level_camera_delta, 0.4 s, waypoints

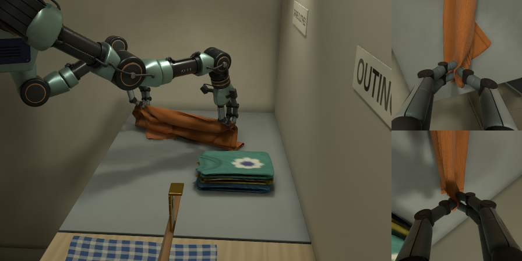R 122 525 1620, 23 93 30, 47 -38 80, 0, tips 0 -8 144, 12 6 146, -12 6 146. L -181 523 1802, 39 92 9, -49 29 -82, 0, tips 0 8 146, 12 -7 147, -12 -9 146. Base. Camera 628, 1 33 95, 100 -2 0

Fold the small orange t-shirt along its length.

R513482522510501492500t500523487i500481490m500482490 L513481522500500500500t500474484i500522488m500518491 B500499500
